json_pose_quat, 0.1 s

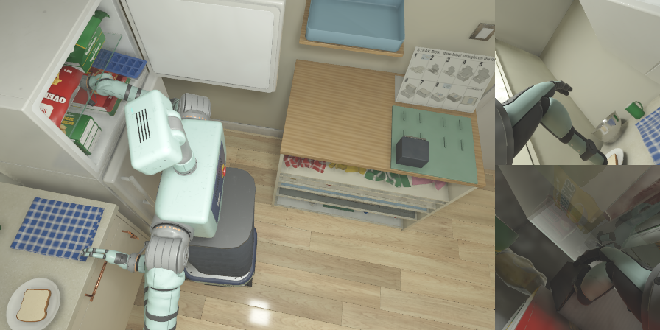R 627 -399 1235, 83 1 -56, 56 -6 83, 30, tips 18 37 68, 21 70 104, 3 90 105. L 316 230 1114, 88 1 -47, -47 0 -88, 81, tips 13 26 94, 17 -104 94, 4 -104 95. Base. Camera -232 382 2250, 5 -44 -90, -100 -10 -1
{"right": {"position": [0.627, -0.399, 1.235], "rotation": [0.320, 0.640, 0.607, 0.345], "gripper": 0.030, "thumb": [0.018, 0.037, 0.068], "index": [0.021, 0.070, 0.104], "middle": [0.003, 0.090, 0.105]}, "left": {"position": [0.316, 0.230, 1.114], "rotation": [0.365, -0.608, 0.605, -0.362], "gripper": 0.081, "thumb": [0.013, 0.026, 0.094], "index": [0.017, -0.104, 0.094], "middle": [0.004, -0.104, 0.095]}, "base": [0.000, 0.000, 0.000]}

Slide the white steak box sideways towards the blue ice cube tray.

{"right": {"position": [0.627, -0.400, 1.234], "rotation": [0.321, 0.642, 0.606, 0.344], "gripper": 0.026, "index": [0.022, 0.061, 0.106], "middle": [0.004, 0.090, 0.105]}, "left": {"position": [0.316, 0.229, 1.114]}}
